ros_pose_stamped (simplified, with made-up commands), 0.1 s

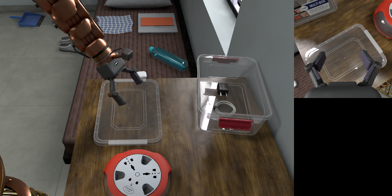R 358 -413 78, -31 -56 -77, -88 48 0, 96. Camera -223 -446 641, 71 -2 -71, -2 -100 0
pose: {position: {x: 0.3581, y: -0.4129, z: 0.0780}, orientation: {x: 0.479, y: -0.809, z: 0.174, w: 0.293}}
gripper: {position: 0.0960}

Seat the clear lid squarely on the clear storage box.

pose: {position: {x: 0.3575, y: -0.4117, z: 0.0439}, orientation: {x: 0.479, y: -0.809, z: 0.174, w: 0.293}}
